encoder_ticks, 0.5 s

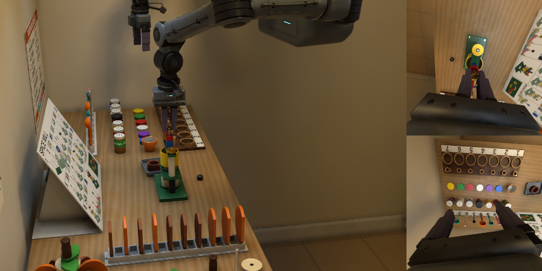R joints -12 121 -13 111 -55 19 117, 361 -534 344, 0 0 -100, 0 100 0, 94. L joints 94 5 -115 89 -65 5 70, 456 1 221, 0 0 -100, 97 -23 0, 17. Torso joints 671. Base. Camera 1014 1463 868, -38 -83 -40, -91 41 1
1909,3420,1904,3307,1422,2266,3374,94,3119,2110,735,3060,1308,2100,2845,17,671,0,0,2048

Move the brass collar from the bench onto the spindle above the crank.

1909,3420,1903,3307,1422,2266,3374,94,3097,2104,723,3042,1322,2085,2835,0,671,0,0,2048
